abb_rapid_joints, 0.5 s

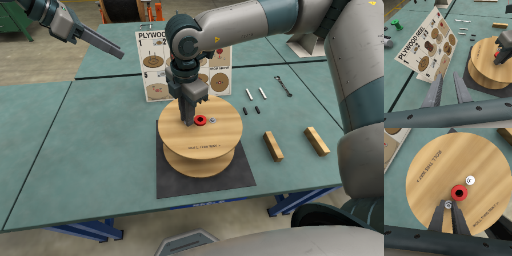R joints 102 31 -98 122 -83 83 158, 486 -99 1023, 0 0 -100, -93 -38 0, 18. L joints 93 39 -75 94 -75 66 -18, 689 72 1171, 20 -64 -74, -95 -30 0, 29. Torso joints 731. Base. Camera 129 -19 1448, 59 -16 -79, -26 -97 0
T_ROB_R: MoveAbsJ [101.9,31.2,-98.2,122.0,-82.7,83.1,157.6], vmax, fine, tool0;
T_ROB_R: g_MoveTo 18.1;
T_ROB_L: MoveAbsJ [92.6,39.0,-75.3,94.0,-74.6,65.6,-17.8], vmax, fine, tool0;
T_ROB_L: g_MoveTo 28.8;
Set_torso [730.6];
Set_base [0.0,0.0,0.0];

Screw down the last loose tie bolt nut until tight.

T_ROB_R: MoveAbsJ [102.6,31.3,-97.5,122.0,-81.7,83.8,156.4], vmax, fine, tool0;
Set_base [0.0,-0.1,0.0];
